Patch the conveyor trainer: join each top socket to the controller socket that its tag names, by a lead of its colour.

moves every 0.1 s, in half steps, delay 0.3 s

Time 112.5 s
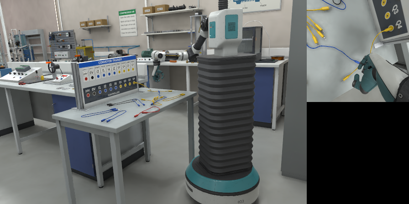C514 R513592799561579501421561502007t518531607i518564608m507543574r490540566l478539559e583541807

R529500495483462492500
R528498497481462492500
R528498497481462492500
R530500498479462494500
R531500497479462494500
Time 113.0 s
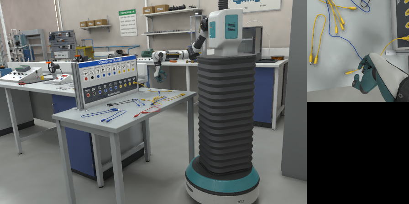C514 R520592799565575512430565470007t518531607i518564608m507543574r490540566l478539559e584538810

R529500495478462495500
R528498497478464495500
R530498498477464497500
R530498498477464497500
R530500498476464498500
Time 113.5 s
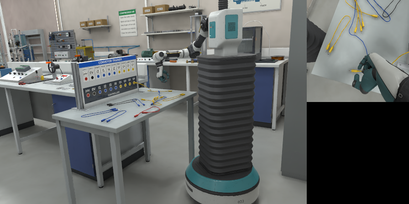C514 R526593799564574520448561440007t518531607i518564608m507543574r490540566l478539559e585534814

R532500498474466497500
R532500498473466499500
R531498499473466499500
R531500499472466500500
R533498501472468500500
